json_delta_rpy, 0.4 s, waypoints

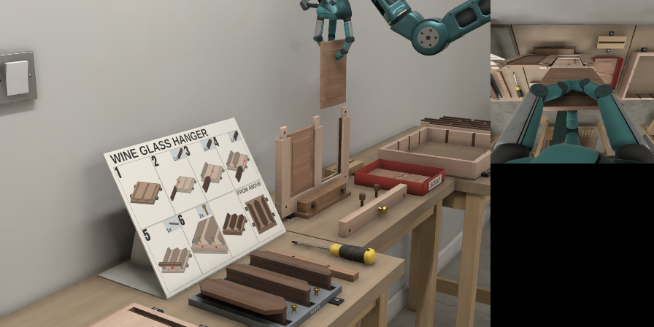R 197 532 394, 4 6 -100, 54 -84 -3, 7, tips 0 -7 151, 6 3 152, -19 11 152. Base. Camera -1587 497 574, 95 14 -26, 15 -99 -1

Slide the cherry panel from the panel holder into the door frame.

{"arm": {"position": {"x": -14.8, "y": 4.0, "z": -3.4}, "rotation": {"roll": 0.1, "pitch": 0.1, "yaw": 0.1}, "grip": 0.00, "thumb": {"thumb_x": 0.0, "thumb_y": 10.5, "thumb_z": -6.0}, "index": {"index_x": -14.5, "index_y": -8.4, "index_z": -10.2}, "middle": {"middle_x": 15.6, "middle_y": -8.9, "middle_z": -8.1}}}
